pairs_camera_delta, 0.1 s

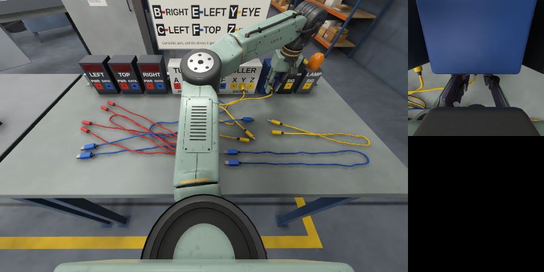R 295 -212 637, 0 50 86, 100 0 0, 28. Base. Head 0 52. Camera 427, 0 -62 -78

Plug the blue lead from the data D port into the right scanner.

position x=+0 y=+0 z=+0 | base forward=+0 left=+0 turn_left=+0.0
